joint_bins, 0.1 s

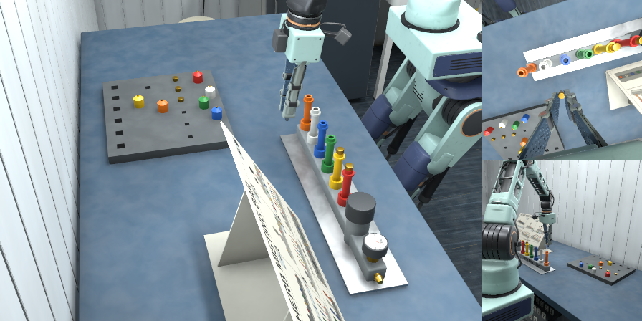R joints -46 33 -14 87 5 55 32, 499 323 159, 11 0 -99, -1 100 0, 14. Torso joints 374. Base. Camera 794 1314 834, -15 -77 -62, -98 20 -1

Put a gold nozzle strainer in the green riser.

119 127 129 126 126 132 139 17 128 128 128 128
